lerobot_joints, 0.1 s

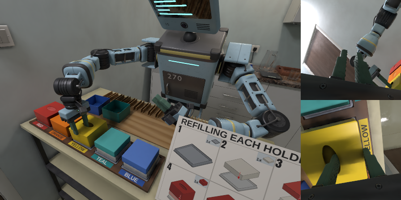R joints 113 35 -95 61 -85 83 -64, 631 -299 892, -3 6 -100, 100 1 -3, 47. L joints 81 37 -82 103 36 44 -42, 462 -10 1056, 7 -84 54, -28 -54 -80, 16. Torso joints 417. Base. Camera 941 194 1339, -79 -38 -49, -46 88 5
{"right_j1.pos": 113.3, "right_j2.pos": 35.1, "right_j3.pos": -95.4, "right_j4.pos": 61.3, "right_j5.pos": -84.6, "right_j6.pos": 83.4, "right_j7.pos": -64.5, "right_grip.pos": 42, "left_j1.pos": 81.4, "left_j2.pos": 37.0, "left_j3.pos": -82.1, "left_j4.pos": 102.6, "left_j5.pos": 36.3, "left_j6.pos": 43.9, "left_j7.pos": -42.1, "left_grip.pos": 15, "t1.pos": 416.9, "forward.pos": 0.0, "left.pos": 0.0, "turn_left.pos": 0.0}

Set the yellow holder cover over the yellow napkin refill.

{"right_j1.pos": 113.7, "right_j2.pos": 36.0, "right_j3.pos": -96.6, "right_j4.pos": 65.5, "right_j5.pos": -87.4, "right_j6.pos": 81.8, "right_j7.pos": -60.9, "right_grip.pos": 37, "left_j1.pos": 81.4, "left_j2.pos": 37.0, "left_j3.pos": -82.1, "left_j4.pos": 102.6, "left_j5.pos": 36.3, "left_j6.pos": 43.9, "left_j7.pos": -42.1, "left_grip.pos": 15, "t1.pos": 416.9, "forward.pos": -0.1, "left.pos": 0.0, "turn_left.pos": 0.0}
